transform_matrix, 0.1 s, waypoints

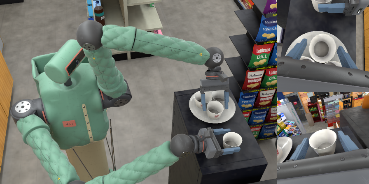R 680 565 44, 8 98 -17, 100 -8 0, 79. L 515 576 57, 59 -13 -80, -24 -97 -3, 83. Camera 1289 32 1101, -67 18 -72, 30 95 -3
right matrix: 0.010 0.997 0.080 0.680 0.172 -0.080 0.982 0.565 0.985 0.004 -0.172 0.044; gripper: 0.079
left matrix: 0.771 -0.241 0.590 0.515 -0.208 -0.970 -0.125 0.576 0.602 -0.026 -0.798 0.057; gripper: 0.083

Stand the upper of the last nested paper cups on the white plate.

right matrix: 0.008 0.996 0.083 0.681 0.171 -0.083 0.982 0.565 0.985 0.006 -0.171 0.044; gripper: 0.089
left matrix: 0.770 -0.241 0.591 0.515 -0.208 -0.970 -0.124 0.577 0.603 -0.028 -0.797 0.057; gripper: 0.084
